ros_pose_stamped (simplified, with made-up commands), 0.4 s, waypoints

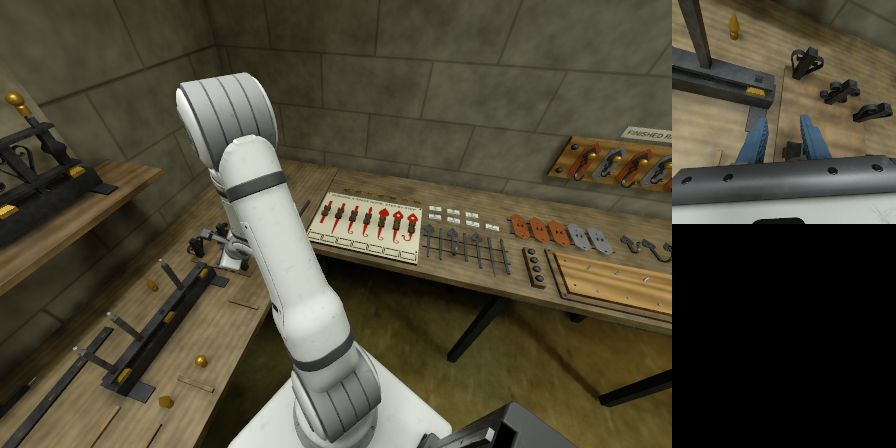R 580 -60 137, 70 16 -70, 54 -75 38, 36. Base. Camera -22 89 774, 48 -53 -70, -74 -67 0
pose: {position: {x: 0.5796, y: -0.0597, z: 0.1373}, orientation: {x: 0.853, y: 0.348, z: 0.384, w: 0.064}}
gripper: {position: 0.0364}
base: {forward: 0.0000, left: 0.0000, turn_left: 0.000}

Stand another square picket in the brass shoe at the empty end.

pose: {position: {x: 0.6051, y: -0.1745, z: 0.1393}, orientation: {x: 0.800, y: 0.512, z: 0.243, w: 0.197}}
base: {forward: -0.0002, left: 0.0000, turn_left: 0.000}
